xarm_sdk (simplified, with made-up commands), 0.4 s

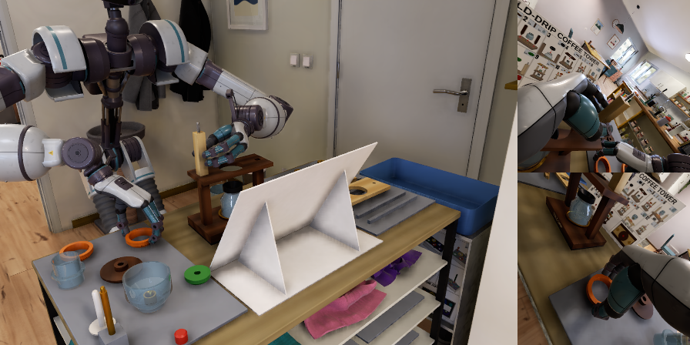R 597 -211 36, 2 1 -100, 86 51 2, 73, tips 21 12 154, 30 105 155, 6 104 155. L 672 -36 230, -6 -97 -25, -100 6 -1, 36, tips 22 -30 153, 33 -86 154, 9 -86 154. Base. Camera 1548 -568 588, -72 58 -38, 64 77 -3
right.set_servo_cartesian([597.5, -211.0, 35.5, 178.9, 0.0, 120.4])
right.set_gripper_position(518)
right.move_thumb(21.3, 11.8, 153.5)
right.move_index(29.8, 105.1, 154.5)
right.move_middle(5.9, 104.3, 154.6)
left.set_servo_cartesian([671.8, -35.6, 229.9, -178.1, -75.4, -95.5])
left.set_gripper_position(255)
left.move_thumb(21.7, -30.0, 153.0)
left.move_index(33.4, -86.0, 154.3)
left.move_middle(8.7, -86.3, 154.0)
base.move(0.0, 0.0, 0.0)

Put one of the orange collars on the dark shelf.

right.set_servo_cartesian([597.4, -210.0, 67.5, 178.9, 0.0, 120.3])
right.set_gripper_position(408)
right.move_thumb(22.1, 28.3, 152.3)
right.move_index(29.2, 90.8, 153.4)
right.move_middle(6.0, 99.3, 153.5)
left.set_servo_cartesian([674.6, 3.2, 239.8, -178.1, -75.4, -95.5])
left.set_gripper_position(253)
left.move_thumb(21.8, -29.3, 153.0)
left.move_index(33.4, -85.8, 154.6)
left.move_middle(8.7, -86.2, 154.7)
